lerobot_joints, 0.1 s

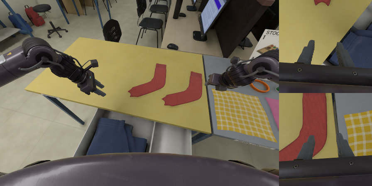R joints 95 82 -100 114 -63 -23 132, 509 -402 266, 48 -13 -87, -27 -96 0, 45. L joints 82 67 -81 114 -70 8 68, 464 194 278, 14 -40 -91, -94 -34 0, 45. Torso joints 694. Base. Head 0 55. Camera 126 0 739, 57 0 -82, 0 -100 0
{"right_j1.pos": 95.5, "right_j2.pos": 82.4, "right_j3.pos": -100.3, "right_j4.pos": 113.5, "right_j5.pos": -63.3, "right_j6.pos": -22.5, "right_j7.pos": 132.1, "right_grip.pos": 41, "left_j1.pos": 81.7, "left_j2.pos": 67.3, "left_j3.pos": -80.6, "left_j4.pos": 114.3, "left_j5.pos": -69.8, "left_j6.pos": 7.7, "left_j7.pos": 67.6, "left_grip.pos": 41, "t1.pos": 694.2, "forward.pos": 0.0, "left.pos": 0.0, "turn_left.pos": 0.0, "pan.pos": 0.0, "tilt.pos": 55.1}

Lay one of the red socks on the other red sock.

{"right_j1.pos": 94.8, "right_j2.pos": 81.0, "right_j3.pos": -100.4, "right_j4.pos": 111.9, "right_j5.pos": -62.3, "right_j6.pos": -22.6, "right_j7.pos": 131.7, "right_grip.pos": 41, "left_j1.pos": 81.2, "left_j2.pos": 62.9, "left_j3.pos": -80.2, "left_j4.pos": 114.7, "left_j5.pos": -69.7, "left_j6.pos": 5.5, "left_j7.pos": 71.2, "left_grip.pos": 41, "t1.pos": 694.1, "forward.pos": 0.0, "left.pos": 0.1, "turn_left.pos": 0.0, "pan.pos": 0.0, "tilt.pos": 55.1}
